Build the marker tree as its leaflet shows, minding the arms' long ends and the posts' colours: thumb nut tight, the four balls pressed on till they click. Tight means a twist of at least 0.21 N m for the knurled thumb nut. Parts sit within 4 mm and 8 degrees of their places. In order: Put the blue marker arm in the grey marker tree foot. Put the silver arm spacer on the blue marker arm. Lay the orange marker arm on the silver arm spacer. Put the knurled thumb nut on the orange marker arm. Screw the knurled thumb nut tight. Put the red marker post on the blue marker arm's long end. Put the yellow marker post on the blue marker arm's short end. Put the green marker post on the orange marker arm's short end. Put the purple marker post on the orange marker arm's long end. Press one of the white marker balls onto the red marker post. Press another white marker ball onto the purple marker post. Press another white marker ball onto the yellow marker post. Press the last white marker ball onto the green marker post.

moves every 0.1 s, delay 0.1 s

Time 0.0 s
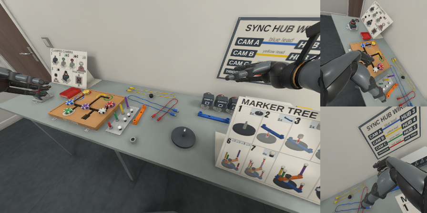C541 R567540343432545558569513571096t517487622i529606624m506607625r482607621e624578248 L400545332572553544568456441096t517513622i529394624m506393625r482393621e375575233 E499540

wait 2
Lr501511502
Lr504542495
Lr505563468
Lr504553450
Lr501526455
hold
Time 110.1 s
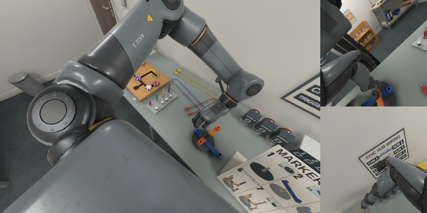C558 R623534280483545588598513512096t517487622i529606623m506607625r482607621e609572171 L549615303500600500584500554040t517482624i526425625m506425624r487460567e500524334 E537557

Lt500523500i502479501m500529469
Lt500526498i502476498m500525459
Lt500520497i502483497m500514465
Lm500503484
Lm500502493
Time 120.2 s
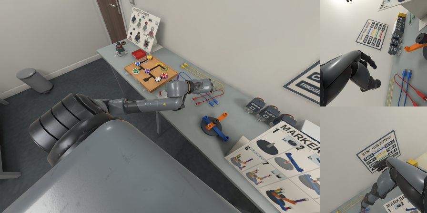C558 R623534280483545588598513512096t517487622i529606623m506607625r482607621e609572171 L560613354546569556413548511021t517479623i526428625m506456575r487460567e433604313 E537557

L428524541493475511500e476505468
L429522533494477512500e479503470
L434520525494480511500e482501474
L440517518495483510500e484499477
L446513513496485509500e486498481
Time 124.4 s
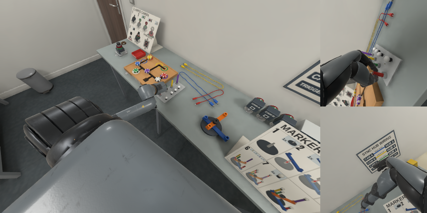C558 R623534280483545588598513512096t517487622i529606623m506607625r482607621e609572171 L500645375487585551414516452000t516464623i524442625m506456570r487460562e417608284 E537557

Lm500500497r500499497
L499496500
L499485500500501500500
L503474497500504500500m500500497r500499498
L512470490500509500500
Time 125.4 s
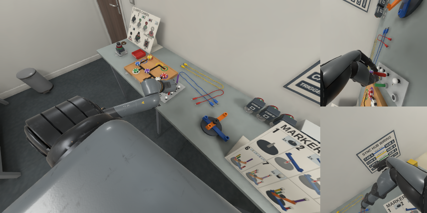C558 R623534280483545588598513512096t517487622i529606623m506607625r482607621e609572171 L517630364501585553404516476000t517465624i524442625m506456565r487458558e414602294 E537557

L543492469500516499500t501493498i500507498
L542492468500516500500t501492498i499508497m500500499r500500499
L542491467500517500500t501491497i499509496m500499498
L542491467499517499500t502490497i499510496r500499498
L541492466499516499500
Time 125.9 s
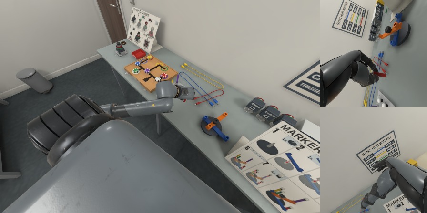C558 R623533280483545588598512512096t517487622i529606623m506607625r482607621e609572171 L541626346517585551401516506000t516465623i524443624m506455565r487458558e423604305 E537557

L540492465499515500500i499509497m500500499
L539491464500514500500
L538491463500514499500
L537492462499514499500
L536492462499514500500
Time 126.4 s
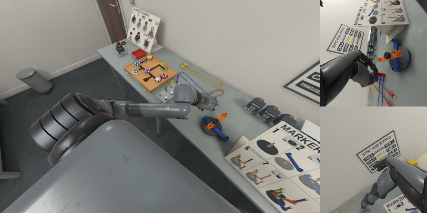C558 R623534280483545588598513512096t517487622i529606623m506607625r482607621e609572171 L563621326530585544407516532000t516464623i524442625m506455563r486457556e439606314 E537557

L536491461500514500500
L536491460500514500500
L535492460499514500500
L535494461499514499500
L534501462500515499500
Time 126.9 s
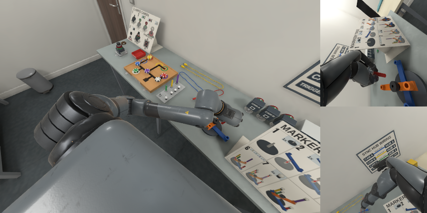C558 R623534280483545588598512512096t517487622i529606623m506607625r482607621e609571171 L583617304540585534418516556000t516464623i524442625m506455563r486457556e460606319 E537557

L527512469500515500500e527497500
L516529483499515500500e511498500
L506539495499512499500
L500535501499508499500
L498524502500505500500
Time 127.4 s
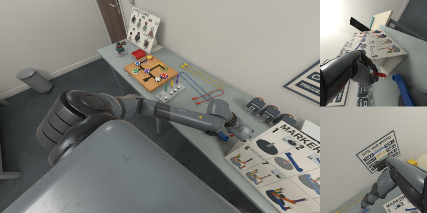C558 R623534280483545588598513512096t517487622i529606623m506607625r482607621e609572171 L593630293547585523435516574000t516464623i524442625m506455563r486457556e471604320 E537557

L499511501t503492498i499508497
L500503500t503495499i500505499
Lt503496499i500504499m500500502r500501501
Lm500501503r500501502
L499501501499500499500t501495499r500501503
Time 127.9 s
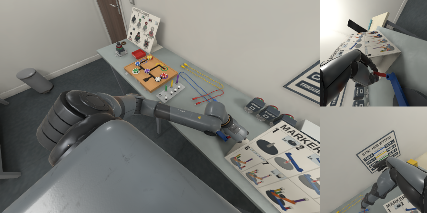C558 R623534280483545588598513512096t517487622i529606623m506607625r482607621e609572171 L593634293548585522437516576000t518465624i525442625m506455565r487458557e470604321 E537557

L500504502497500497500
L500506503497500497500
L500504502498500498500
Lm500500501
Li500505498
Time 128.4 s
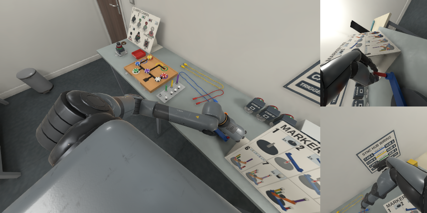C558 R623534280483545588598513512096t517487622i529606623m506607625r482607621e609572171 L593636294551584519438521575000t517465624i524442625m506456566r487458559e468605320 E537557

Lt501494498
Li500506498m500500499
L499500501500500499500r500500499
L499501501
L500503500
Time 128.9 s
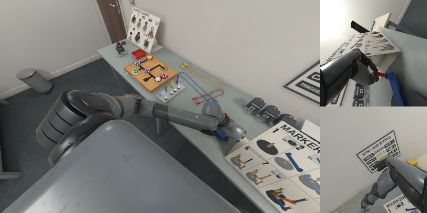C558 R623534280483545588598513512096t517487622i529606623m506607625r482607621e609572171 L593636294552583519438522575000t517465623i525442625m506456566r487458559e468605320 E537557

L500504500
L500505500
L500506500
L500506500
L499505500
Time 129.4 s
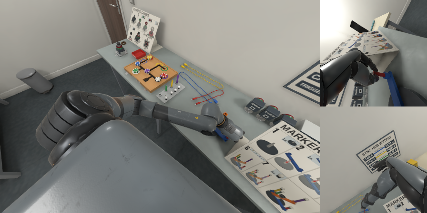C558 R623534280483545588598513512096t517487622i529606623m506607625r482607621e609572171 L593638294552583519438522575000t517465623i525442625m506456566r487458559e468605320 E537557

L499505500
L500505500
hold
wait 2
Lt501497499i500504499
Lt500499500i500501500
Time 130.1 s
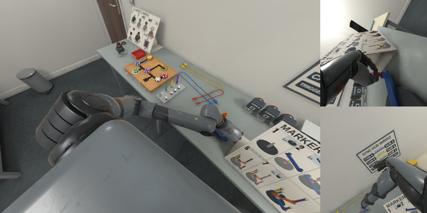C558 R623534280483545588598513512096t517487622i529606623m506607625r482607621e609572171 L593640294552583519438522575000t517465623i525442625m506456566r487458559e467606319 E537557

L500499500500499500500t500501500i500499500
Lt500501500i500498500
L500499500500499500500t500502500i500498500
L500497500t500503500i500497500
L500489500t500508500i501493500m500500503r500501502
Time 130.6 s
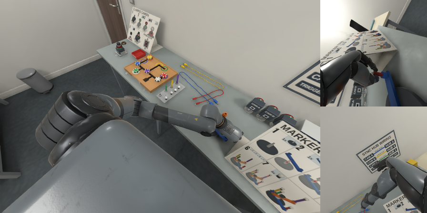C558 R623534280483545588598513512096t517487622i529606623m506607625r482607621e609572171 L593640294551584519437522575002t517467624i525439625m506456566r487458559e467606318 E537557

L499479501t500512500i501489500m500500505r500501505
L495472507501496500500m500500506r500501506
L489471514501491500500m500500505r500501505
L481480525500487500500m500500504r500500503
L474491536500486501500r500500502
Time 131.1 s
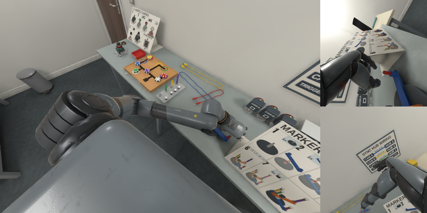C558 R623534280483545588598513512096t517487622i529606623m506607625r482607621e609572171 L591629297550583523432521571019t517478624i526428625m506456572r487460564e465606320 E537557

L471498541500486501500
L471499542501486500500
L472498541501486500500
L472497541501486501500e474501492
L472498541501486501500e476500492
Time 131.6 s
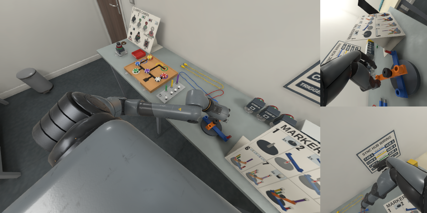C558 R623534280483545588598513512096t517487622i529606623m506607625r482607621e609572171 L576626319542583536416521550020t517479624i526428625m506456574r487460566e449606318 E537557

L471498541501486500500
L472498542501486500500
L472498542500485501500
L472498541501485501500
L472497540501486500500
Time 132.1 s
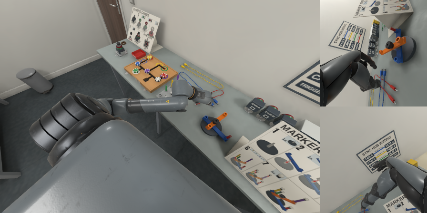C558 R623534280483545588598513512096t517487622i529606623m506607625r482607621e609572171 L560625342530584546405519526020t517479624i526428625m506456574r487460566e437604315 E537557

L471497542501486500500
L472498542501486501500
L472498542501486501500
L472498542501486501500
L472497542501486501500
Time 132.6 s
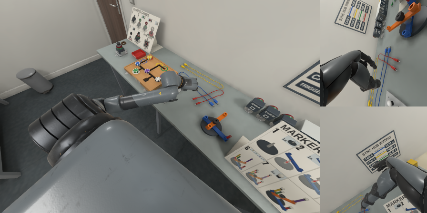C558 R623534280483545588598513512096t517487622i529606623m506607625r482607621e609572171 L544624365516583553402519501020t517479624i526428625m506456574r487460566e430602313 E537557

L472498542501486501500
L471498542501485500500
L472499540501486500500
L476506535501486501500
L483513528501487501500
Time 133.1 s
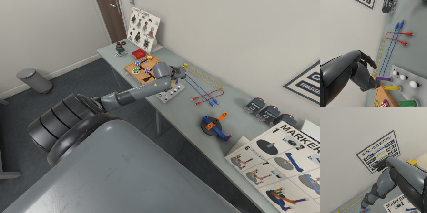C558 R623534280483545588598513512096t517487622i529606623m506607625r482607621e609572171 L526623390500583556405518473020t517479624i526428625m506456574r487460566e428602313 E537557

L491518515501490500500
L498519504500494500500
L500513499
hold
hold
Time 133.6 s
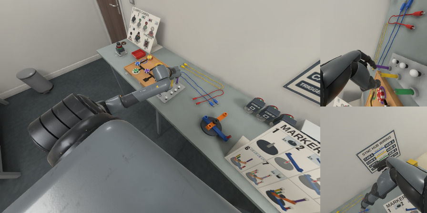C558 R623534280483545588598513512096t517487622i529606623m506607625r482607621e609572171 L522631395492583555410517461020t517479624i526428625m506456574r487460566e432605310 E537557

hold
L501508500t500497500i500504500
L501516500501500500500t500495500i499506500
L500517500t500495500i499506500
L500512500t500495500i499506500
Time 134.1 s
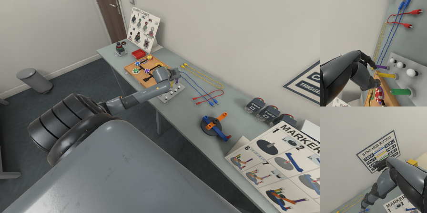C558 R623534280483545588598513512096t517487622i529606623m506607625r482607621e609572171 L523636395492582556410518461015t517476624i525432625m506456574r487460566e433607308 E537557

L500506500t500496500i499506500
Lt500496500i499507500
Lt500496500i499507500
Lt500496500i499507500
Lt500495500i499507499
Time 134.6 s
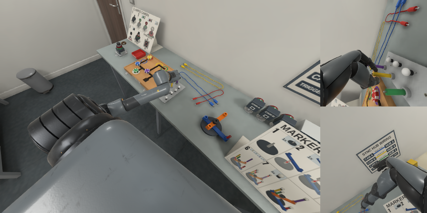C558 R623534280483545588598513512096t517487622i529606623m506607625r482607621e609572171 L523638395492582556410518461005t517471624i525441626m506456574r487460566e433608308 E537557

Lt500495500i499507499
Lt500498499i499504498
Lt501494498i499507497m500500499r500500499
Lt501490497i499511496m500500497r500500497
Lt502488497i499511496
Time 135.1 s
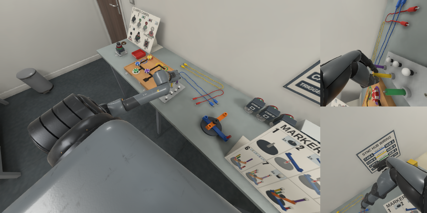C558 R623534280483545588598513512096t517487622i529606623m506607625r482607621e609572171 L523638395492582556410518461001t516469624i524446625m506456574r487459566e433608308 E537557

Lm500500497r500500497
Lm500500497r500500497
Lm500500497
Lm500500497r500500497
L500498500
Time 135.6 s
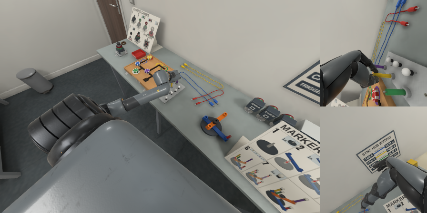C558 R623534280483545588598513512096t517487622i529606623m506607625r482607621e609572171 L523638395492582556410518461000t516468624i524446625m506456569r487459561e433608308 E537557

L500488500m500500497r500499497
L500477498500501500500
L506472490500505500500
L514473479500509500500m500499498r500499498
L522481468500510500500
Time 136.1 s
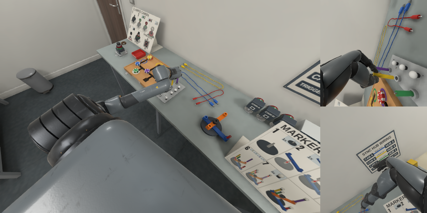C558 R623534280483545588598512512096t517487622i529606623m506607625r482607621e609572171 L525629392495582557408518466000t516468624i524446625m506456566r487458558e431605310 E537557

L528490460499510500500
L530495457500510500500
L530496456500510500500
L530496455499511500500
L530495456500511500500
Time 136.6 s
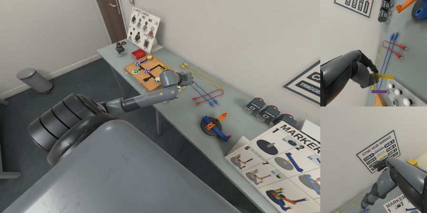C558 R623534280483545588598513512096t517487622i529606623m506607625r482607621e609572171 L540624370506582557403518484001t516468624i524446625m506455564r486458556e432606310 E537557

L530496457500510500500
L530495457500510500500
L530495457499511500500
L531495456499511499500
L530496456500510499500t504489497m500500499r500499500
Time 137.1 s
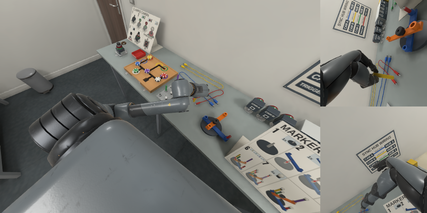C558 R623534280483545588598513512096t517487622i529606623m506607625r482607621e609572171 L557621347517582554402518503001t516468624i524446625m506455564r486458556e440609310 E537557

L530497457500510500500
L526502462500510500500
L522508468500510500500
L513515481499508500500
L503519494499505500500
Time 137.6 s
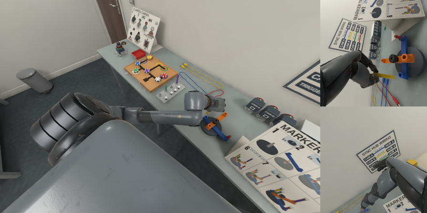C558 R623534280483545588598513512096t517487622i529606623m506607625r482607621e609572171 L572623326527582550404518522001t516468624i524446625m506455563r486457556e451612309 E537557

L499514500
hold
hold
hold
L501502500500500499500
